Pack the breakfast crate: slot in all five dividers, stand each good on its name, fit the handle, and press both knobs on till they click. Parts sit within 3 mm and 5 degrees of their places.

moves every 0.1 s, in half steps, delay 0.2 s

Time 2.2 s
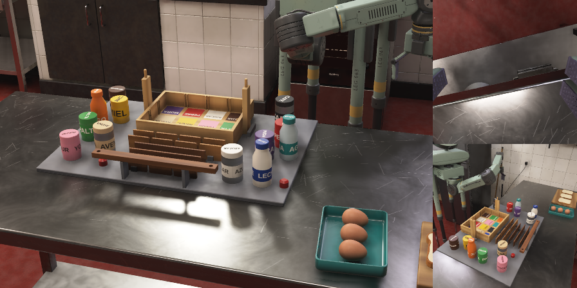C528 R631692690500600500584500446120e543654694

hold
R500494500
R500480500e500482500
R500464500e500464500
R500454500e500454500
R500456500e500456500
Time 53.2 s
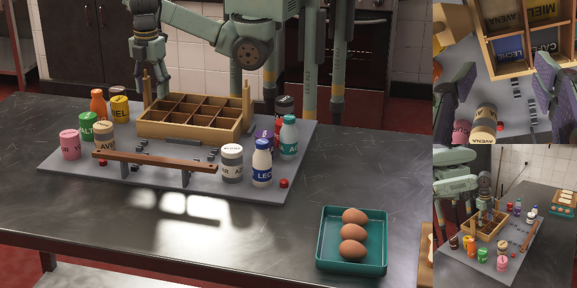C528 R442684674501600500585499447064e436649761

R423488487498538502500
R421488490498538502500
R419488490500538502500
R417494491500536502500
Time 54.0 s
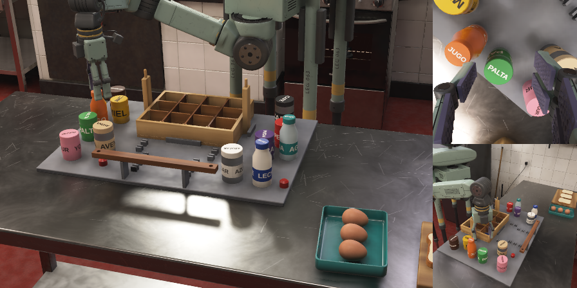C528 R407681668501600500544500410064e435645751

R483544497498504502500
R494528499
R500512500
R500504500
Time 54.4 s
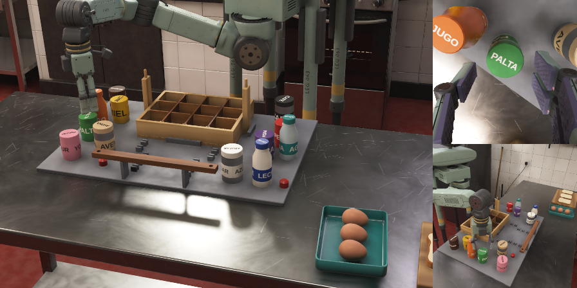C528 R401690667501600500538500407064e433649748

hold
hold
R502516500
R502532500
R500536500
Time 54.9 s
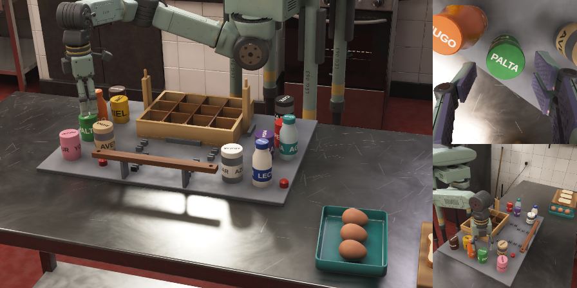C528 R401691667500600500538500407064e433650749

R500530500500500500478
R500522500
R500514500
R500506500
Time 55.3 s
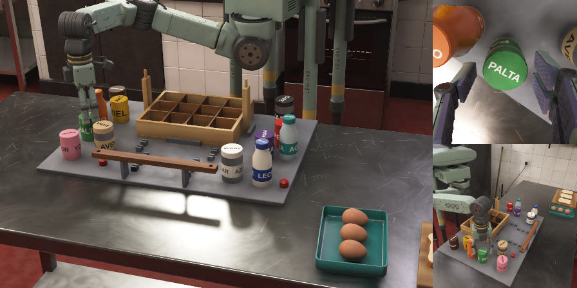C528 R401698667500600500538500407063e432653750

R500502500
hold
hold
hold
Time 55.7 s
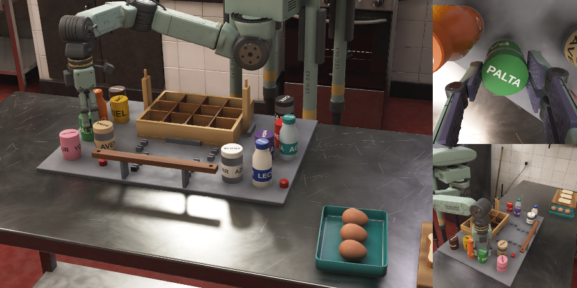C528 R401700667500600500538500407049e432654750

R500478500500500500490
R502452500
R510424500500504500500
R523412502500506500500e519450493
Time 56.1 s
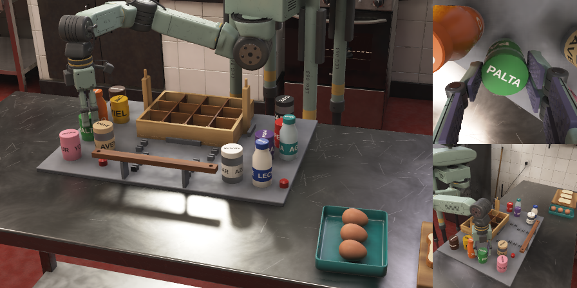C528 R401698667500600500538500407048e432654750

R543424502500512500500
R562450503502520500500
R580474504500528500500
R592488506500534500500
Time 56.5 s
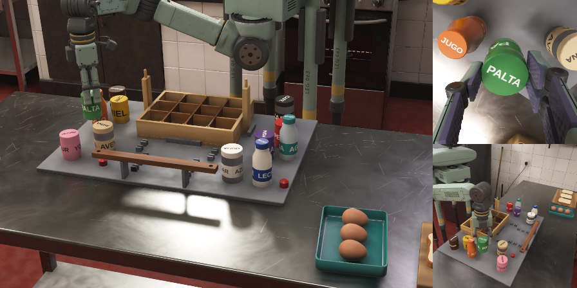C528 R406682667500600500533500406048e436645750

R594492505500538498500e510486523
R592492504500540498500e505498515
R584494505500538498500e502500512
R582496506502538498500e499504504
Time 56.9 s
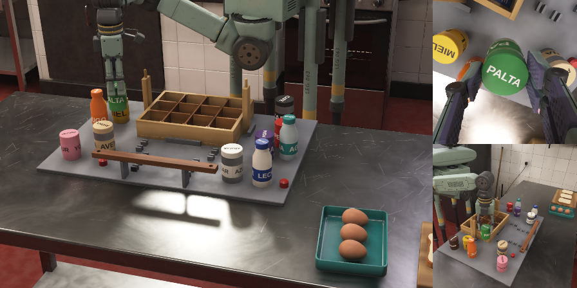C528 R425678668499600500509500400048e439639755

R580494504500540498500e503496504
R580494502500538498500e502496500
R578494504500538498500e499498496
R578494504500538498500e496504491
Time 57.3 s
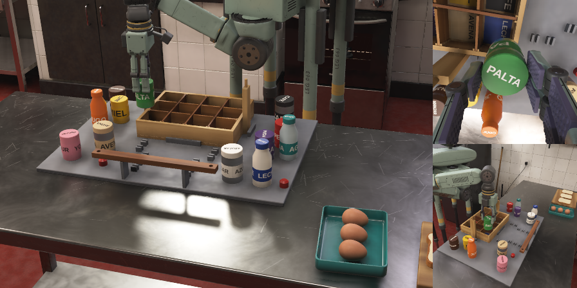C528 R443677670499600500480500402048e440639757

R578494504500540498500e498500486
R580494504502538498500e499498482
R582492504500538500500e500492480
R584492503500538500500e501492473
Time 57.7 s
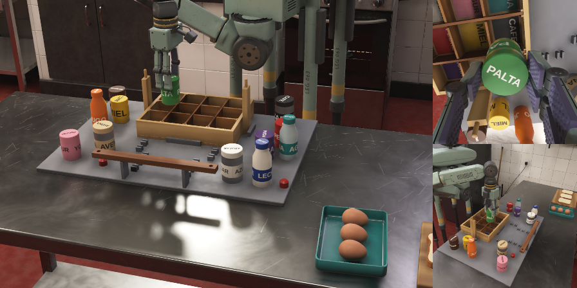C528 R460675671500600500452499412048e439638755

R590492504500538498500e502490467
R596494505500538498500e496498456
R594500505500534498500e494504442
R588512504500530498500e491510441
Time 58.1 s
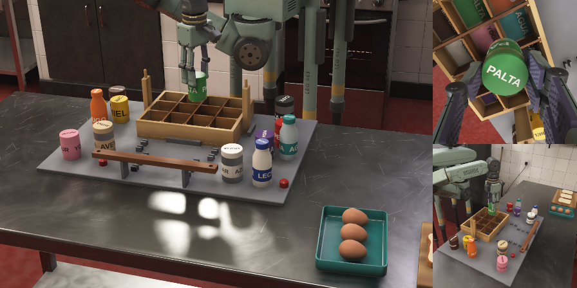C528 R479674672499600500429499429048e440636750

R562536503500520498500e487524450
R531562501500510498500e485530472
R510582498
R502586500
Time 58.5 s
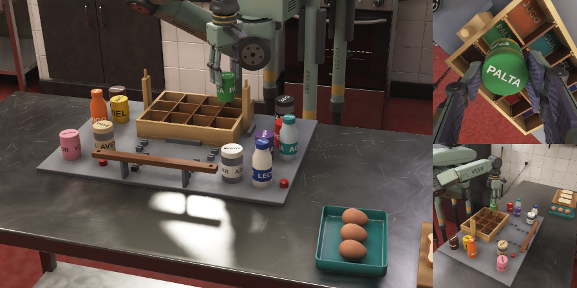C528 R497677673499600500416499446048e438638738

R500568502500500500500
R500542500
R500522500
R500510500500500500510
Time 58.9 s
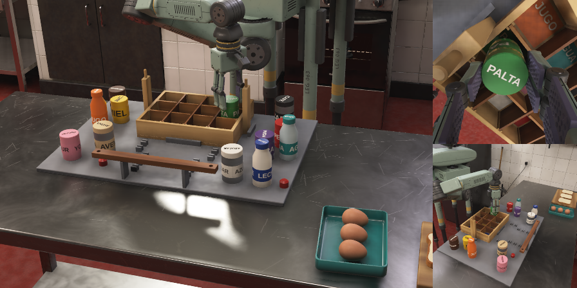C528 R498694673500600500415500447048e435645737

R500508500500500500508
hold
hold
hold
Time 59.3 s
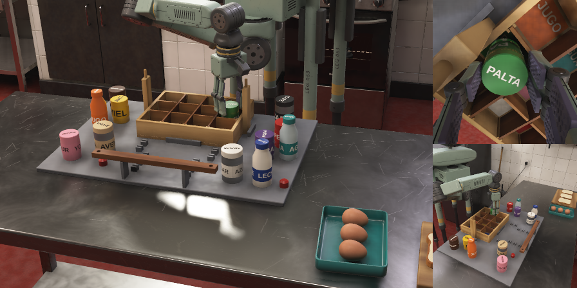C528 R498698673500600500415500447053e435646737

hold
hold
R500476500500500500507
R500450500
R502426502
